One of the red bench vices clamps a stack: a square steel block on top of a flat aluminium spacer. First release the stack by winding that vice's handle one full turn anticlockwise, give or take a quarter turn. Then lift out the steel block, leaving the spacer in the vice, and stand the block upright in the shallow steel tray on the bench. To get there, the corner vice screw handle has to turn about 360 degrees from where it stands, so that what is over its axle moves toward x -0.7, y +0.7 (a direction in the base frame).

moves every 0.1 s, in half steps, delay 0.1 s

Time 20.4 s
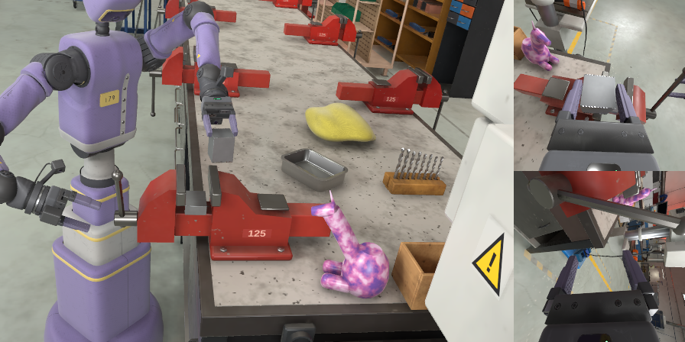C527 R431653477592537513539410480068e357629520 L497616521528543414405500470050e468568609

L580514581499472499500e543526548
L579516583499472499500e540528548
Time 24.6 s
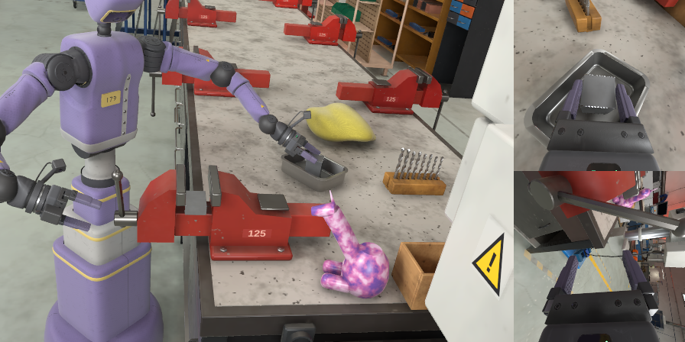C527 R431653478592537513539410480068e357629520 L569668610588541474472500404050e486620648

hold
L496494502499500499500
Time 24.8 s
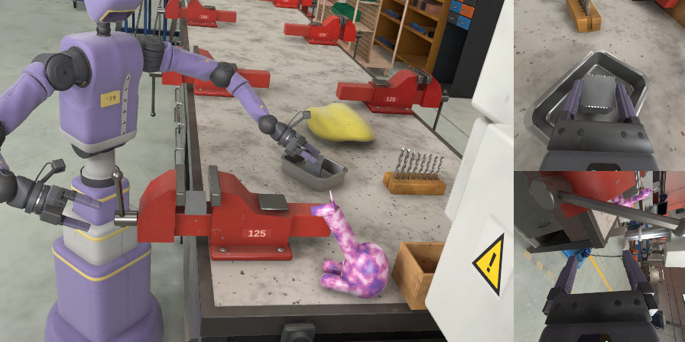C527 R431653478592538513539410480068e357629520 L569668610588541475472500404050e486620648

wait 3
L497498500500500500518
hold
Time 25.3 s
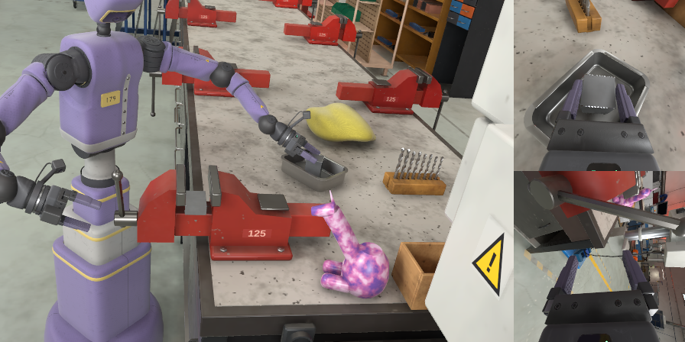C527 R431653478592537513539410480068e357629520 L569668610588541474472500404050e486620648

hold
hold
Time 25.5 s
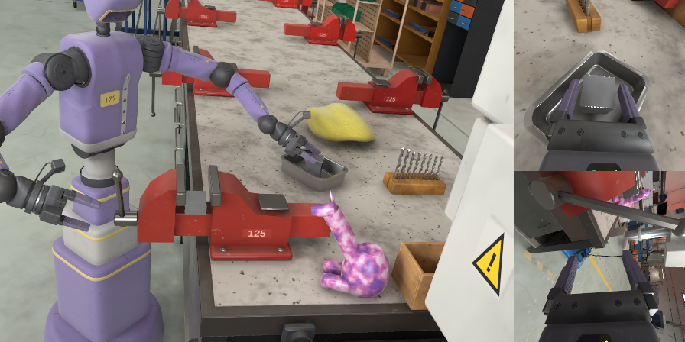C527 R431653478592537513539410480068e357629520 L569668610588541475472500404066e486620648

L496494502
L493484505501502501500
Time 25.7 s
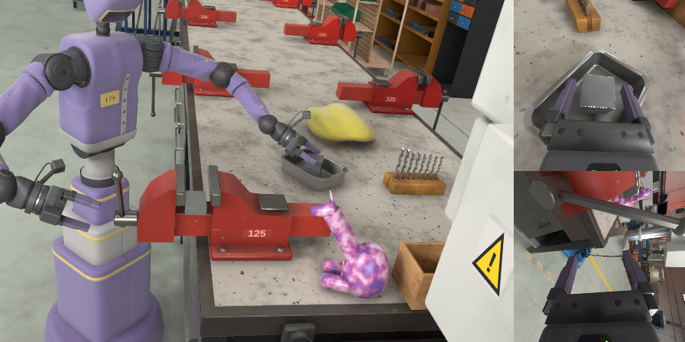C527 R431653478592537513539410480068e357629520 L569668610588541475472500404068e486620648

L487466505
L478442510
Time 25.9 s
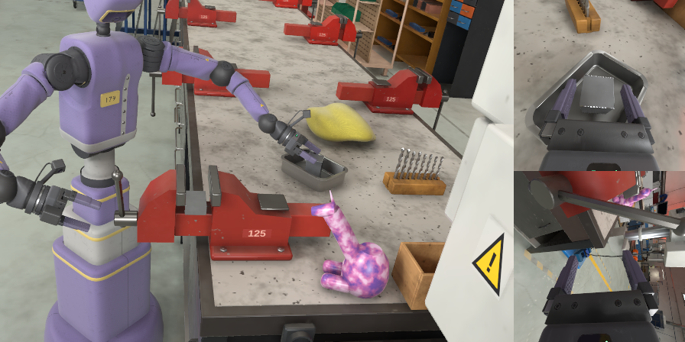C527 R431653478592537513539410480068e357629520 L568666610587542474471500404068e486617650

L465426512
L454426515
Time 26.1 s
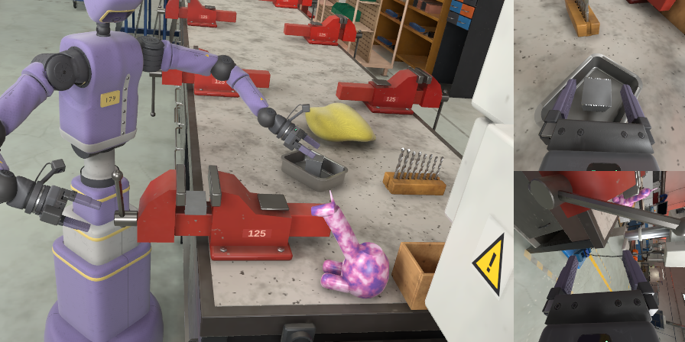C527 R431653478592537513539410480068e357629520 L566659611587542474471500404068e485611656

R497498503 L453436516
L464456513
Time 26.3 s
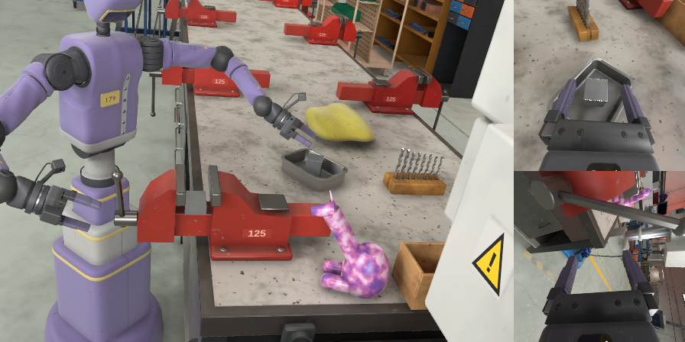C527 R431653478592537513539410480068e358629520 L560651612587542474471500404068e482607663

L478474507
L492488503
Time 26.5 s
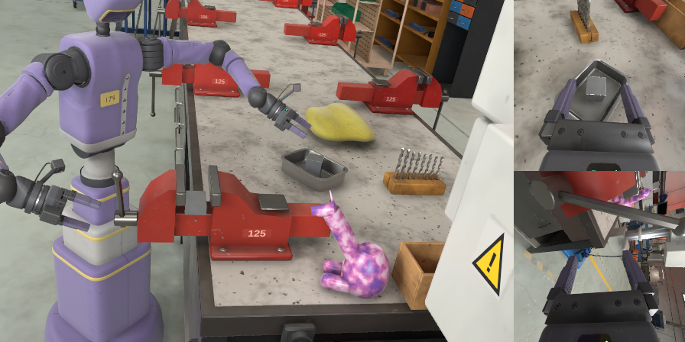C527 R431653478592537513539410480068e358629520 L557647613587542474471500404068e481607665

hold
L499498501
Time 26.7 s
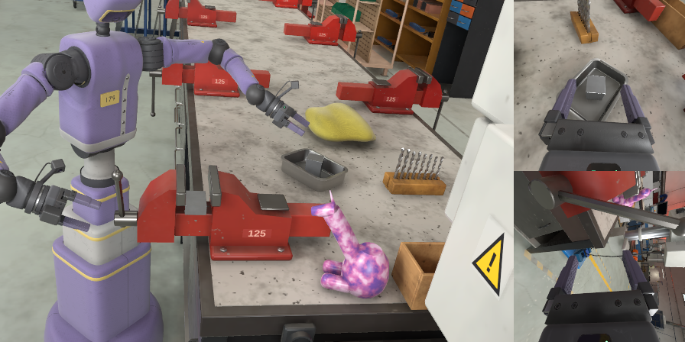C527 R431653478592537513539410480068e358629520 L557646613587542474471500404068e480606666

hold
hold
hold
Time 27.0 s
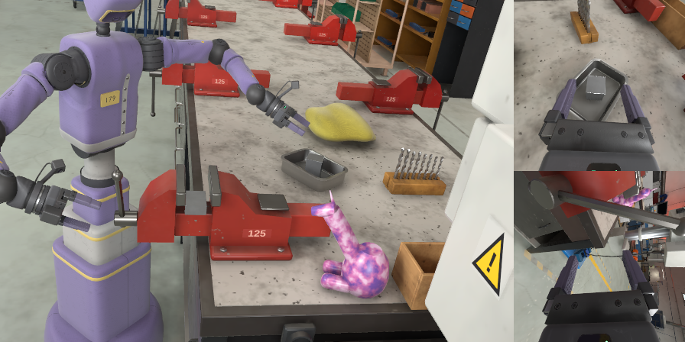C527 R431653478592537513539410480068e358629520 L557646613587542474471500404068e480606666

L500498503
hold
hold
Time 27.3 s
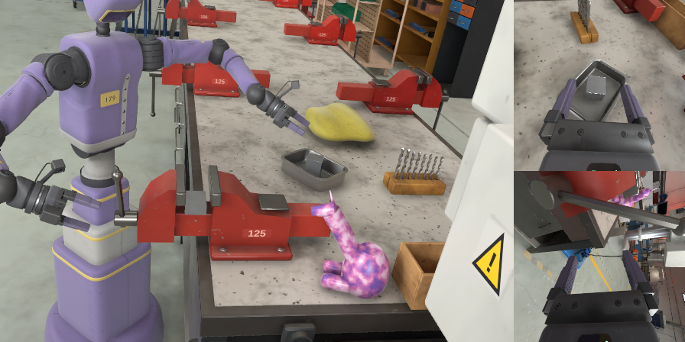C527 R431653478592537513539410480068e358629520 L557646614587542474471500404068e480606666

hold
hold
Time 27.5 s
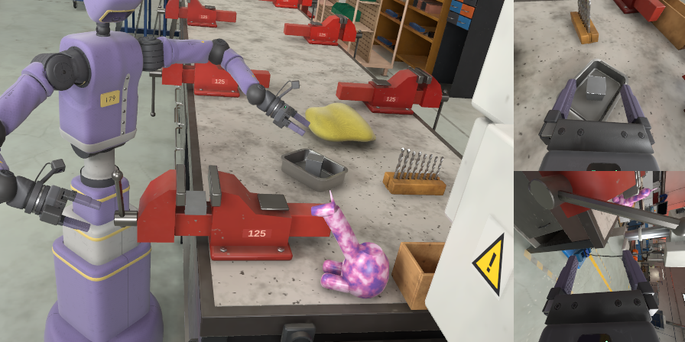C527 R431653478592537513539410480068e358629520 L557646613587542474471500404068e480606666

hold
hold
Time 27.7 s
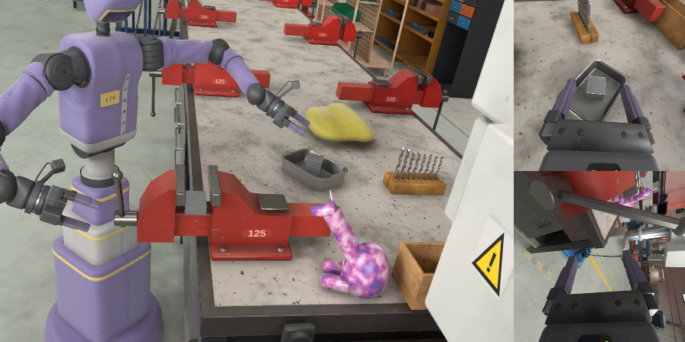C527 R431653478592537513539410480068e358629520 L557646613587542474471500404068e480606666

hold
hold
